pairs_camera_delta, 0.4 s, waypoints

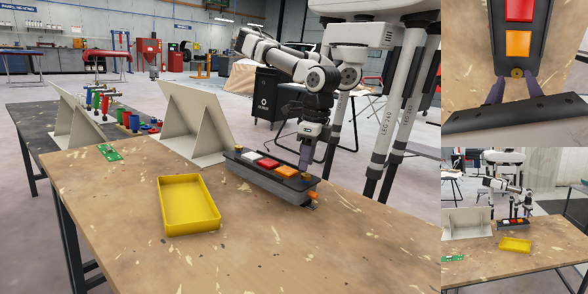R 235 44 715, -6 93 35, 54 -27 80, 42. Base. Camera 407, 6 -93 -36

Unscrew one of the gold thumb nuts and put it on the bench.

position x=+4 y=+30 z=+12 grip=-22
